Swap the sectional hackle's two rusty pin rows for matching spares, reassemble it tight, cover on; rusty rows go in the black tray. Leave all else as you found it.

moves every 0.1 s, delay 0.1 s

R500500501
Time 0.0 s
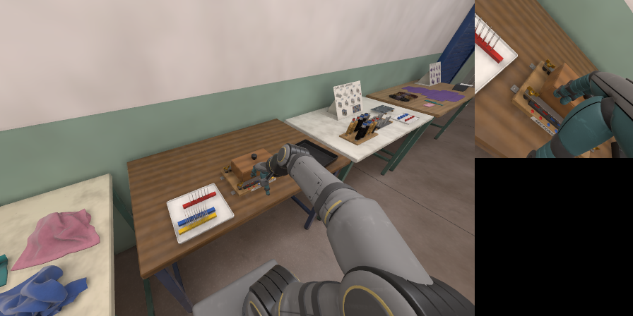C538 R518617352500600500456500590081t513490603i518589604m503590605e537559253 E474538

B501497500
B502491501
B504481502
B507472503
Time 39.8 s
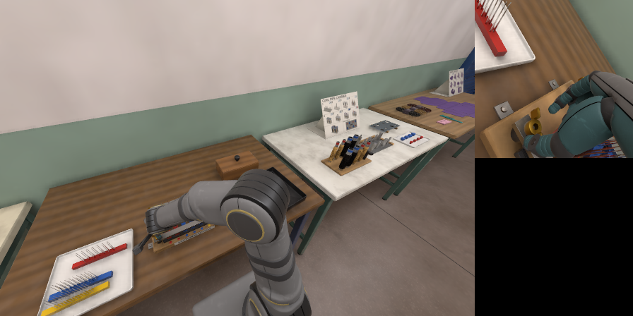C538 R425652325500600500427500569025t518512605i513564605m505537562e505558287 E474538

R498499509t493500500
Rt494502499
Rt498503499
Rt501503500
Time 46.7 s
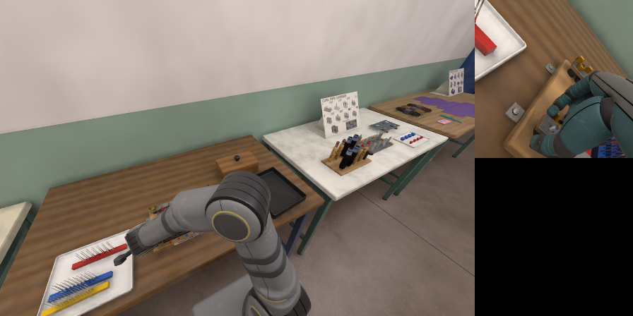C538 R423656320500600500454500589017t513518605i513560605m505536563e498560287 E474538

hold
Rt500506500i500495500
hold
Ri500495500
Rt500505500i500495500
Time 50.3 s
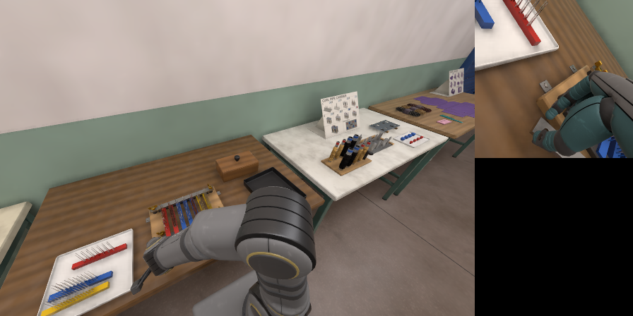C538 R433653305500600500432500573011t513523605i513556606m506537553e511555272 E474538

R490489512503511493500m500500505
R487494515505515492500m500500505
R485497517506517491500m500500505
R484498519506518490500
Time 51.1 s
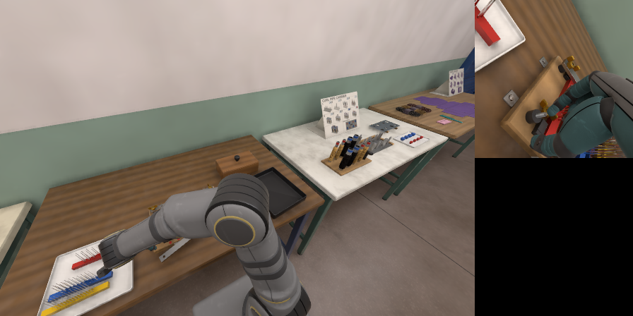C538 R425648316521598507462502592017t512519605i513560606m506537562e494563289 E474538

R484500520506518490500
R485500520506518490500
R487501519506518490500
R490502516506516491500
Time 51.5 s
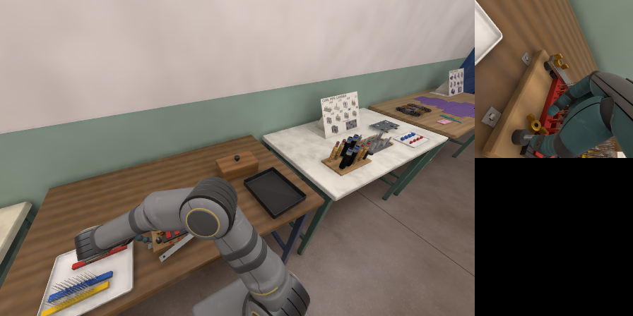C538 R420648323535594507483499598017t512519605i513560606m506537562e481573294 E474538

R496509511504510494500
R502514508
R505513505
hold
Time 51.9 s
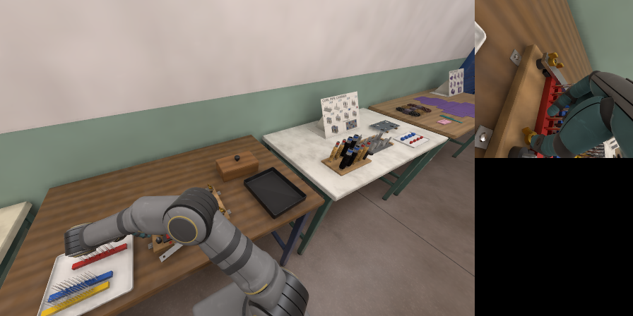C538 R419651326542591507494495600017t512519605i513560606m506537562e476579295 E474538

R502502501500500500500
R501500500
hold
hold
hold
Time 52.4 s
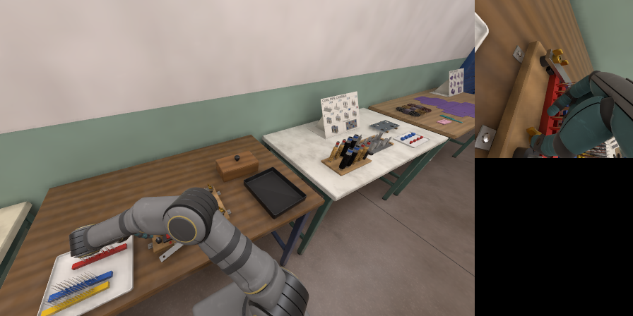C538 R419653326542591507494495600017t512519605i513560606m506537562e475579295 E474538

hold
R501499500
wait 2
R503504500501499500500t500506500i500494500
R504508500502499500500
R506511500502499500500t500503500i500496500
R505511501502499500500t501507498i501493498
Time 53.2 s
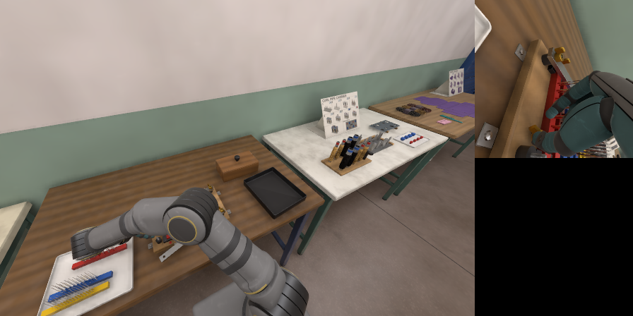C538 R420655326542590509493493600010t513523605i513555606m506537562e475579295 E474538

R505510502t500502500i500499500
R505508502t500501500
R504505501
hold
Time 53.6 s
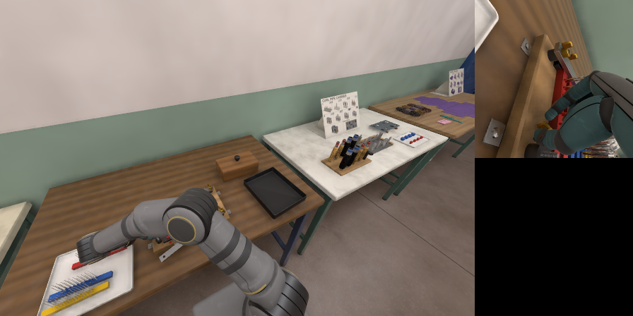C538 R421658327542590510493492599007t513526604i513554606m506537562e475579295 E474538

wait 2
Rt499501501i500496500
Rt499503501i500494500
Rt500504500i501493500
Rt500506500i501493500
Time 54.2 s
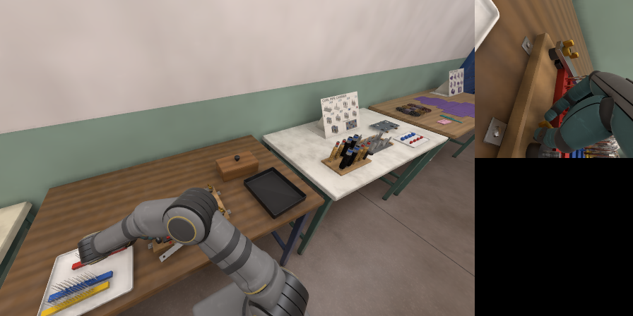C538 R421658327542590510493492599003t513528605i513550606m506537562e475579295 E474538

Rt500506499i501493499
Rt500505500
R500499501t500502499
R498497501499498501500t500507498i501493498m500500499
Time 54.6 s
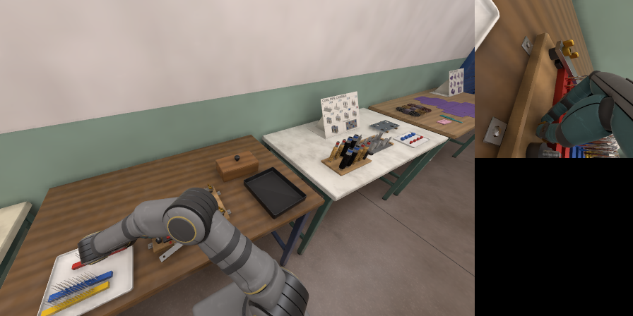C538 R421658327542590510493492599000t513532605i514545606m506537562e475579295 E474538

R496495501498496502500t501511496i502488496m500500497
R495495502496491506500t501513495i502486494
R496496502495487509500t502513495m500500497
R497497502494484511500t502514495i503486495m500500497
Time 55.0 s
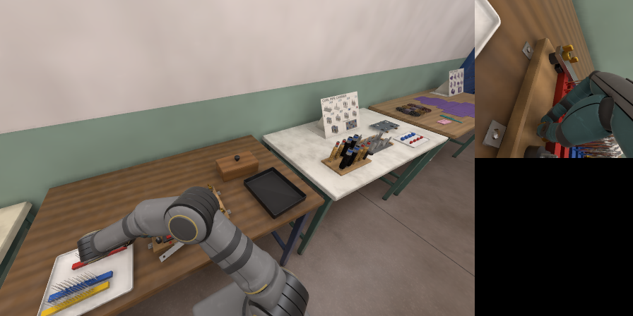C538 R420657327538592510486495599000t512532605i514544606m506537559e478576295 E474538

R498497501493483512500
R498497501493483512500m500500497
R498497502493483512500
R497498502493483512500t504509498i495493497m500500498
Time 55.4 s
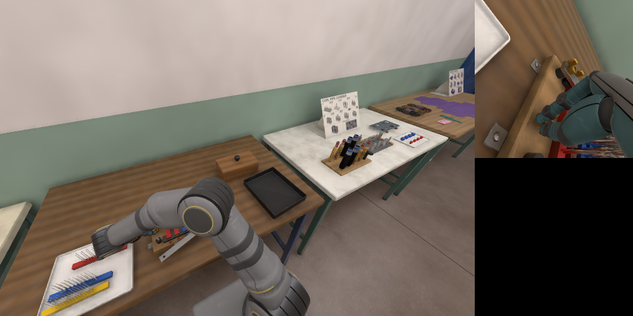C538 R418657327523597509467499595000t509538603i521538604m506537556e487569295 E474538

R497499502493482512500t504502500i494499499e524488503
R497499502492482512500t505499501i495501500m500500501
R498498502493483512500t507497502i497504501m500500504
R498500502494487509500i499503501m500500505
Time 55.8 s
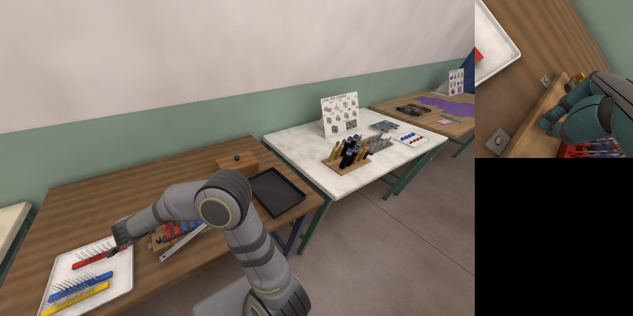C538 R416656327507600504448501586000t505537603i515538604m506537555e495565296 E474538

R499503501496492506500
R499503501498496503500i499503501m499500503
Rt509515496i502487494m500500501
R501501501m500500497
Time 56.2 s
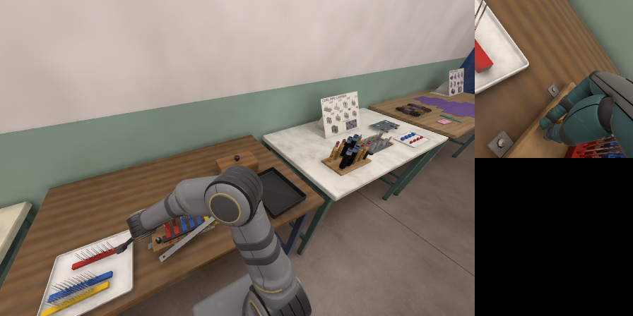C538 R415657327500600500440500580000t505534604i514541605m505537560e496565296 E474538

hold
Rt508499501i498504501
Rt506495502m500499501
Rm500499502
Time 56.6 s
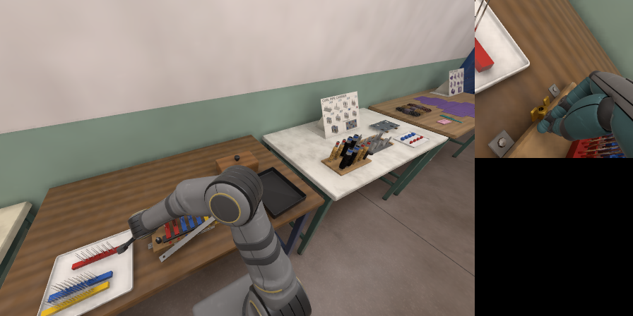C538 R415657327500600500440500580000t507541603i516534602m506537558e496565296 E474538

Rt507509497i501496498m500500499
Ri501495498m500500497
R500498501t507507497m500500498
R499492501t505497501i498505502m500499500
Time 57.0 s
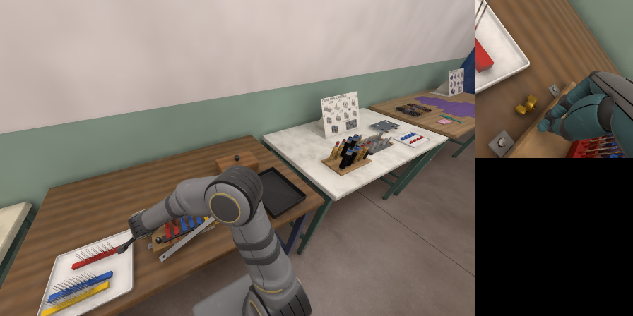C538 R415657327500600500440500580000t508543602i517534602m505537557e496565296 E474538

R498486501t504480503i497519504m500500502
R496486501502502497500t504468503i498533504m500501503
R494490501505503493500t505469503i498534503m500500505
R491495501506505490500i499523500
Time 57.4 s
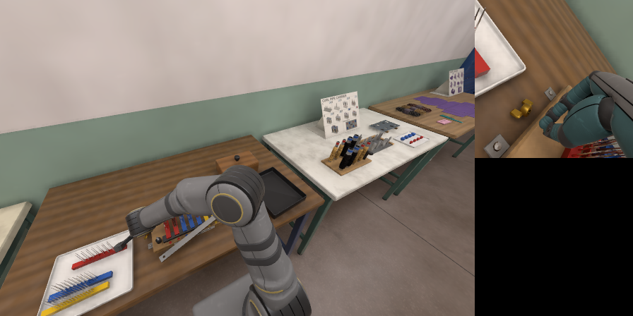C538 R414653328502600501441500581010t511523605i514555606m505537559e496564296 E474538

R490498501507505489500i498509499
R490499502507505489500
R490500502507505490500i499501500
R490500502507505490500
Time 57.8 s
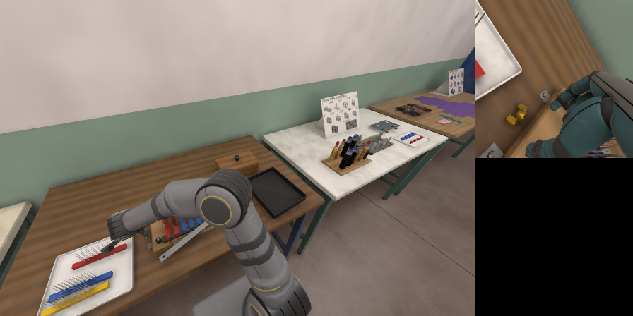C538 R412653328515598509446501584031t512510605i512569605m505537563e489569297 E474538

R490501501507505490500
R491503501507505490500
R492507501507504490500
R494513501506503490500
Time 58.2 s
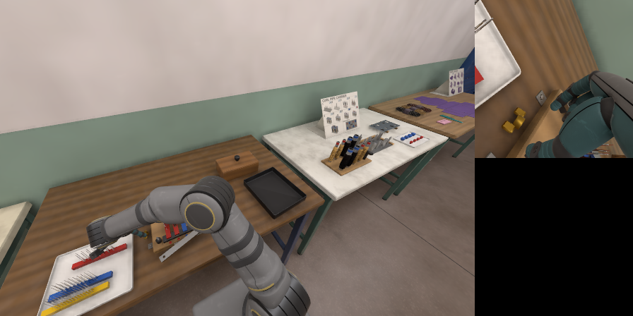C538 R408653329527595515451500587031t512509605i512569605m505537563e481575297 E474538

R496517500505501491500
R499514500503500494500
hold
hold
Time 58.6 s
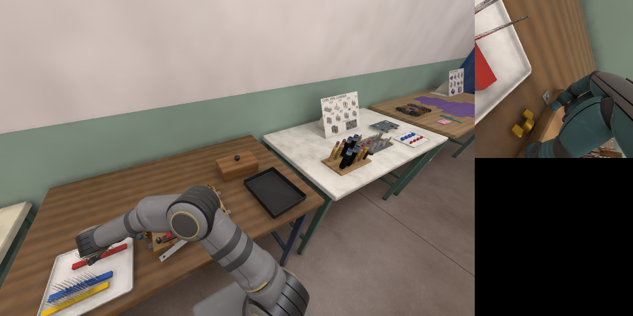C538 R407658329537591520452500588031t512509605i512569605m505537563e476580297 E474538

R501500501
hold
R500501501
R500505500500501500500
R500509500
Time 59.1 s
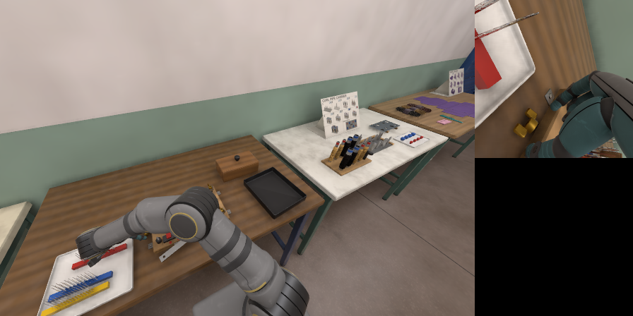C538 R407659329537591520452500588031t512509605i512569605m505537563e475580297 E474538

R500512500500502500500
R500511501
R500510500
R501508500
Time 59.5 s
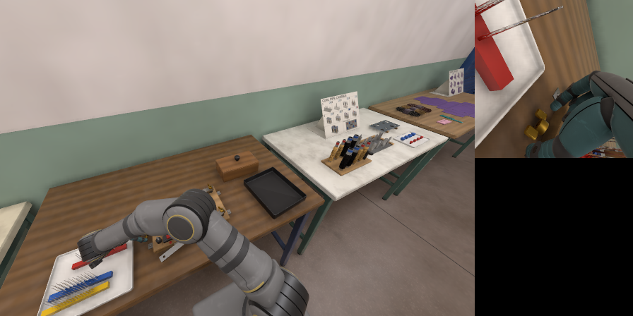C538 R407663329538591519454500589031t512509605i512569605m505537563e473582297 E474538

R501505500
hold
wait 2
Rt500504500i500495500
hold
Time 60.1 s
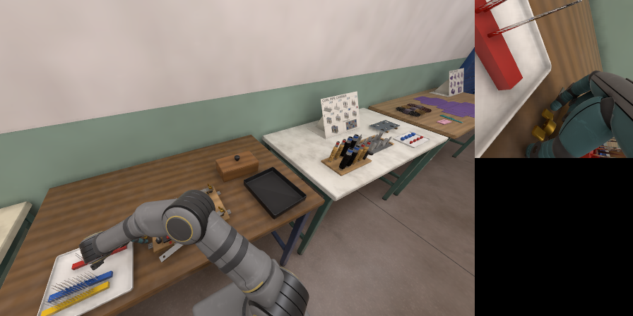C538 R407664329537591519454500589031t512509605i512569605m505537563e473583297 E474538

Ri500495500
Rt501504500i501495500
Rt501505500i500494500
Ri500494500
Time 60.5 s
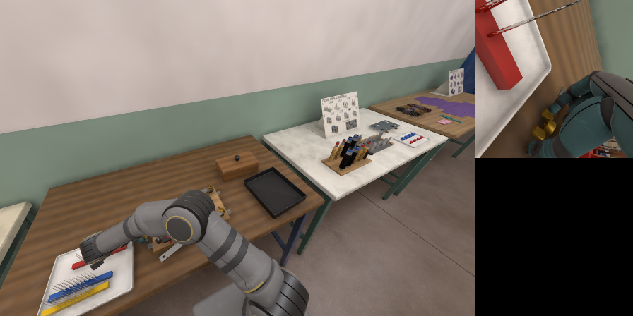C538 R407664329537591519454500589024t512513605i513563606m505537563e473583297 E474538

Rt500505500i500494500
Rt501503499i501497499
Rt501507498i501494498m500500498
Rt501509498i501492498m500500497
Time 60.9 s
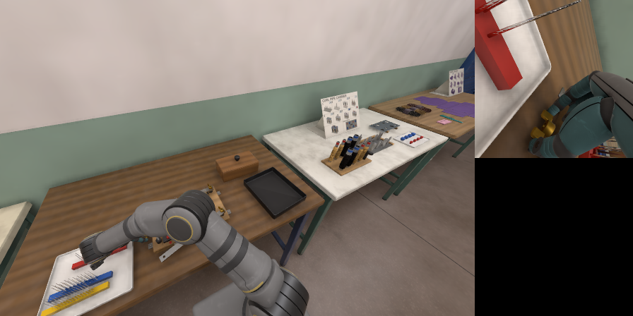C538 R407664329537591519454500589021t512515605i513561605m506537563e473583297 E474538

R501498501t501506499i501494499
R501493501t500503500i500496500m500500497
R501489501m500500497
R501485500
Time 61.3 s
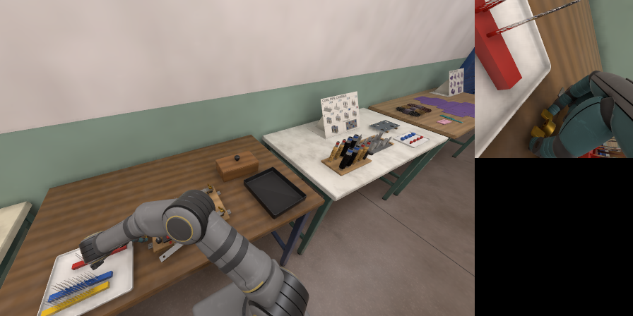C538 R407663329537591519454500589021t513515604i513560605m506537559e474582297 E474538

R501484500
R501484500
R501487501
R501492501
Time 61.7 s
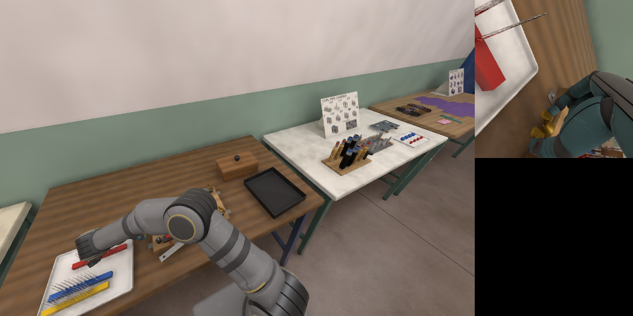C538 R407658329537591519454500589021t512515605i512560606m506537557e475580296 E474538

hold
hold
R500499501
hold
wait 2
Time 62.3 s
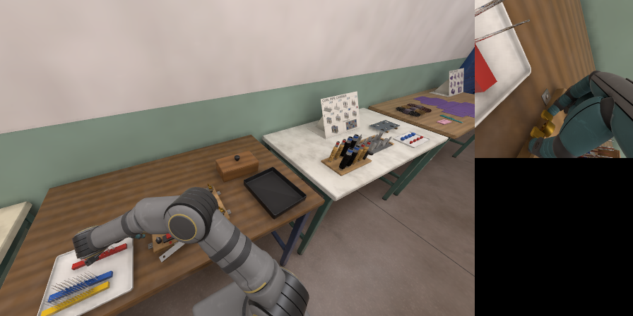C538 R407657329537591519454500589021t512515605i512560606m506537557e475580296 E474538

Rt501504499
hold
hold
hold
Rt500504500
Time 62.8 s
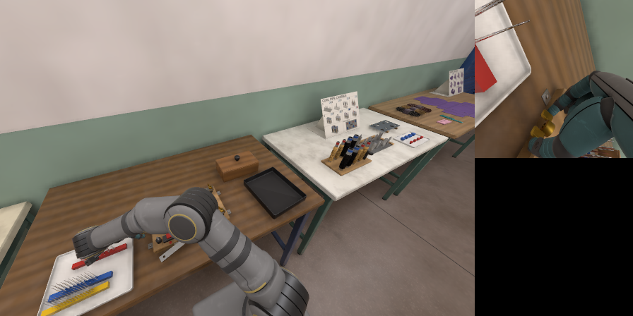C538 R407657329537591519454500589021t513515604i512560606m506537557e475580296 E474538

hold
hold
hold
hold
Re497496489
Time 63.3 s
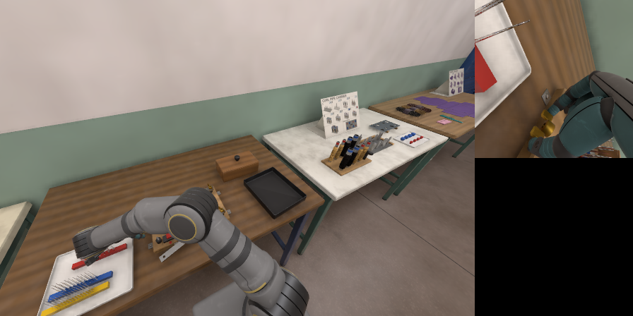C538 R407657329537591519454500589021t513515605i512560606m506537557e475580296 E474538

Re495493479
R501499500e494492472
Re494493472
Re494495473
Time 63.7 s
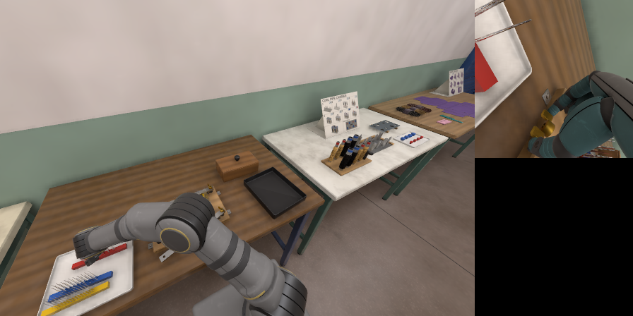C538 R407657329537591519454500589021t513515605i512560606m506537557e473577288 E474538

Re494497473
Re494499473
R500496502500500501500e496499476
R497487509498500506500e503494489
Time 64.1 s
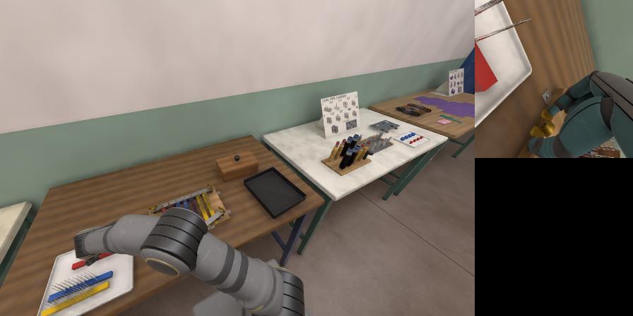C538 R407657329537591519454500589021t513515605i512560606m506537557e471577279 E474538

R494478518495500511500e510490503
R490473530492501515500e512491515
R486474539491502517500
R481480549491504518500
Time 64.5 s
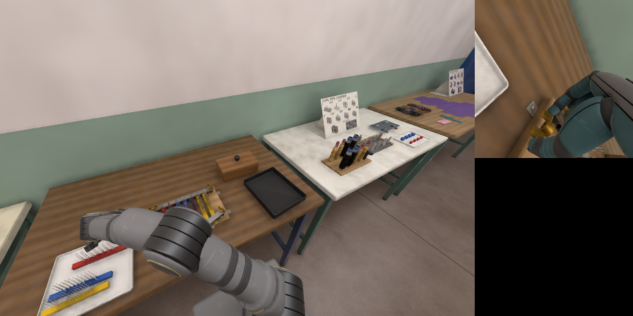C538 R403649337523597512455500589021t513515605i512560606m506537557e474574282 E474538

R480485555492506518500
R488489557493507517500
R501491555494508516500
R521493547496511514500
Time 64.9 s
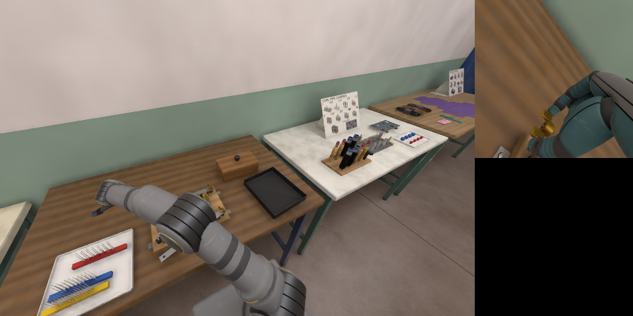C538 R398645355504600502462500592021t513515605i512560606m506537557e475578293 E474538

R538494540498514511500
R550494534499516509500
R556495532499516508500
R559495532499515508500
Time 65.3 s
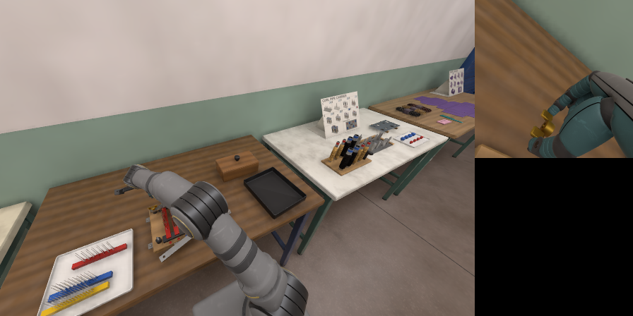C538 R412643368492600500479498598021t513515605i512560606m506537557e482573295 E474538

R559495532499515508500
R559495531499515507500
R559495531499515507500
R559496530499515507500
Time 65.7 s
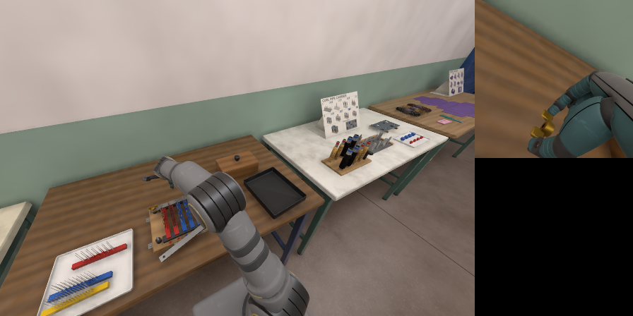C538 R431642379482598501497498600021t513515605i512560606m506537557e490567296 E474538

R559497529499515508500
R556499524500515510500
R553501517502514512500
R549504510504514514500
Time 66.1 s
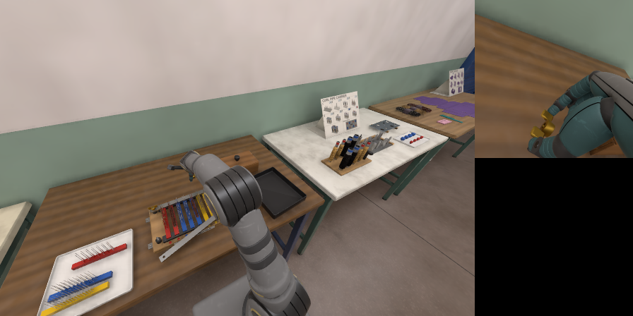C538 R451641387472596505514499599021t513515605i512560606m506537557e497564296 E474538

R545506504505513516500
R543508500506513517500
R541510498506513517500
R540510497507513517500
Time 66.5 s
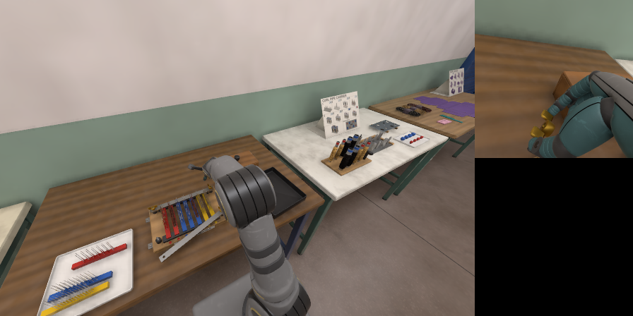C538 R465643389455588517530497595021t513515605i512560606m506537557e501561293 E474538

R539510498506513517500
R540510498507513517500
R538510498506513517500
R535511497506513517500
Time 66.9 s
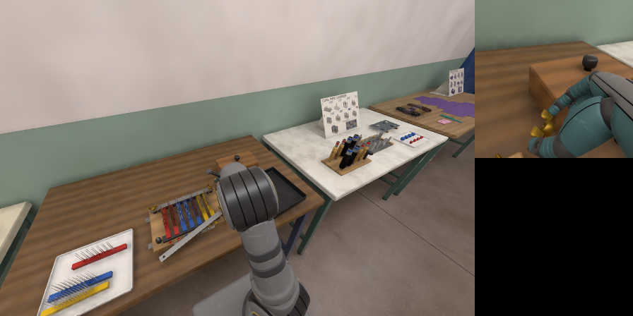C538 R478647388442575532545497589021t513515605i512560606m506537557e502561292 E474538

R529512497506511517500
R524516498507508515500
R519519498507504513500e491513522
R514523498508501512500
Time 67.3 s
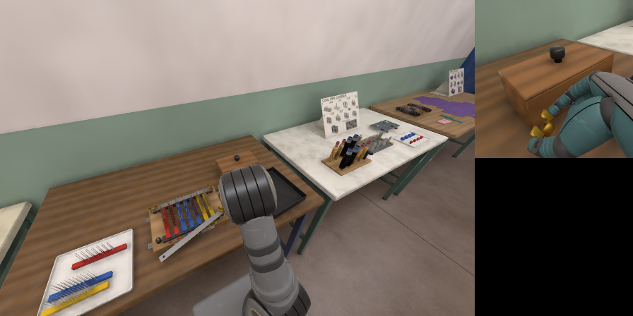C538 R487651388433560544555500584021t513515605i512560606m506537557e501563297 E474538

R511524497508500512500
R509524497508500513500
R508522498507500512500
R505515499505500508500
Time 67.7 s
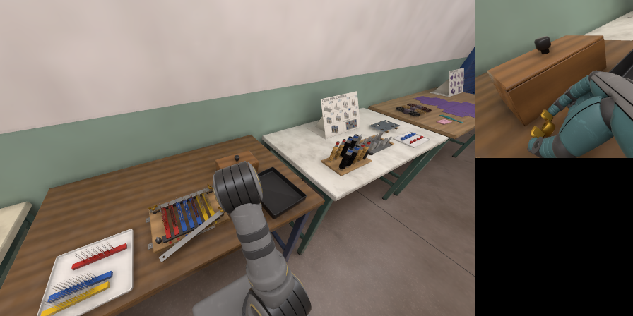C538 R490659387426546549555500584021t513515605i512560606m506537557e497571307 E474538

hold
hold
hold
R500500500
R500501500
